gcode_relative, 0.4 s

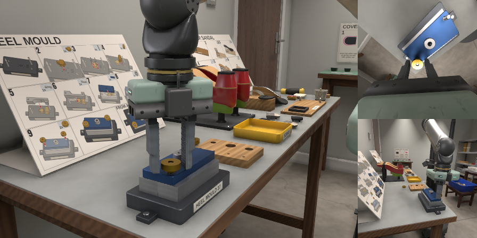R 537 -294 881, 0 -1 -100, -79 62 -1, 38. Camera 919 -36 1060, -82 -52 -24, -54 84 -1

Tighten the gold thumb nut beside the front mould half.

G91 G1 X-0.2 Y-0.1 Z-0.4 A0.1 B0.0 C35.9 S38.0
